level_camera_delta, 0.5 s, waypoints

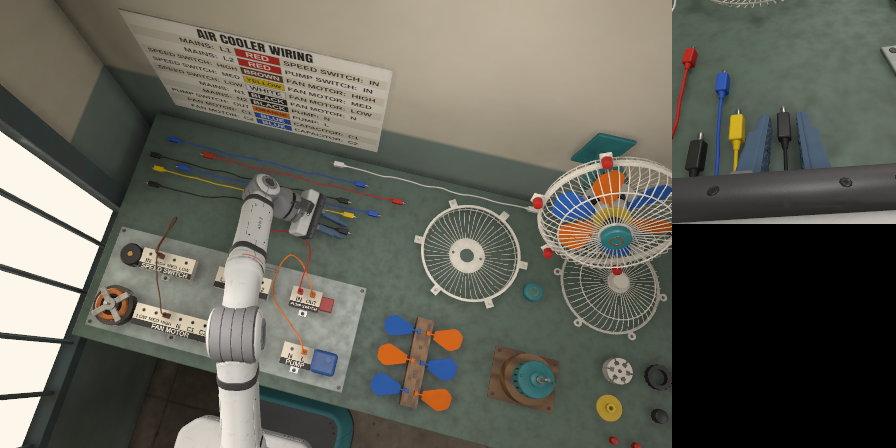R 11 1240 331, 81 53 -24, -29 0 -96, 22. Base. Camera 1255, 0 96 27, 100 0 0

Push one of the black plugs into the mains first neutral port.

R500502500500499500480
